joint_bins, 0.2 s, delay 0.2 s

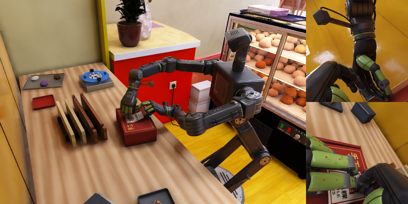R joints 93 10 -89 52 104 -60 -23, 621 20 98, -1 -2 -100, 47 88 -2, 35, tips 15 22 124, 21 71 125, 4 71 125, -13 73 121, -27 74 109. L joints 81 16 -112 103 -27 -106 108, 577 41 120, 92 17 -34, -34 -6 -94, 33, tips 15 -20 123, 24 -67 125, 7 -67 125, -9 -40 63, -21 -40 58. Torso joints 425. Base. Camera 678 1060 820, -14 -84 -52, -99 15 3

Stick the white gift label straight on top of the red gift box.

128 125 129 123 129 127 125 106 128 128 128 128 128 128 128 129 128 128 128 128 128 128 128 128 128 128 131 127 125 126 77 127 126 128 128 128 128 128 128 128 129 128 129 128 128 128 128 128 128 128
